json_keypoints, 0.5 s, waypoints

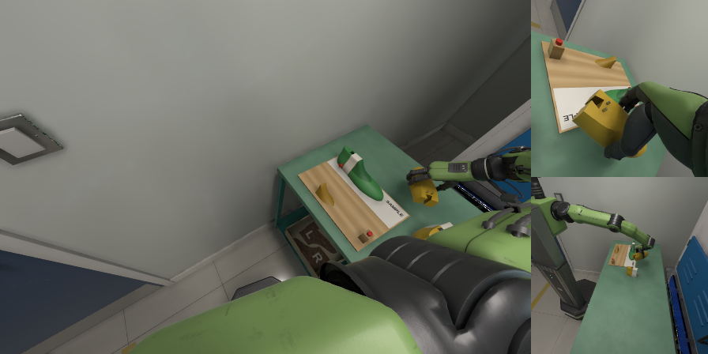R 280 -661 131, 15 -12 -98, 65 76 1, 69, tips 14 5 124, 24 88 125, 6 90 125, -11 43 56. Base. Camera 118 -24 704, 53 -18 -83, -31 -95 0
{"arm": {"points": [261.1, -646.4, 248.7, 250.4, -695.1, 130.7, 308.8, -627.5, 131.4], "thumb": [14.5, 4.8, 124.4], "index": [23.9, 87.9, 125.4], "middle": [6.0, 90.3, 125.3], "ring": [-10.8, 43.0, 55.5]}, "base": [0.0, 0.0, 0.000]}

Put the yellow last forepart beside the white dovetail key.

{"arm": {"points": [177.0, -730.1, 224.3, 144.3, -768.6, 109.2, 216.8, -751.2, 107.0], "thumb": [17.0, 45.6, 116.6], "index": [22.2, 66.0, 123.3], "middle": [5.5, 69.5, 122.0], "ring": [-10.3, 42.6, 55.9]}}
